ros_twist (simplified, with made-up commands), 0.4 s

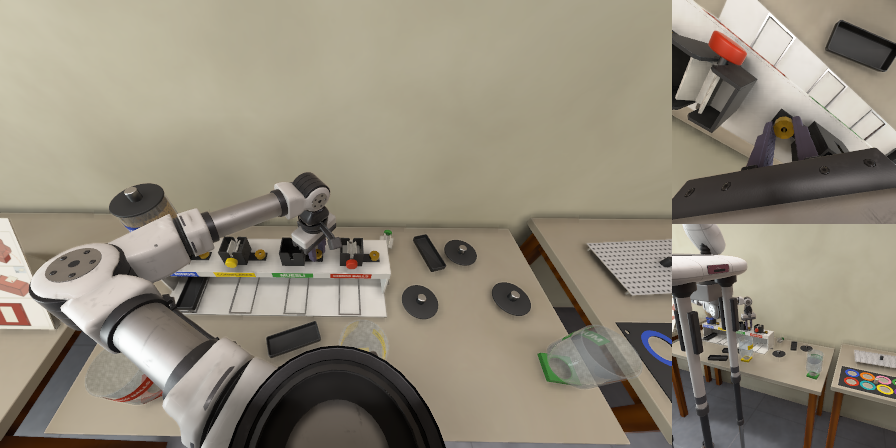R 651 56 156, 1 -1 -100, -77 63 -1, 25. Base. Head 1 49. Camera 247 0 735, 66 1 -75, 1 -100 0

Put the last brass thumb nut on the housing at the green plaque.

twist: {linear: {x: 0.000, y: -0.002, z: 0.000}, angular: {x: 0.01, y: -0.01, z: -2.11}}
gripper: {position: 0.016}
cmd_vel: {linear: {x: 0.000, y: 0.000}, angular: {z: 0.000}}
head: {pan: 0.00, tilt: 0.00}
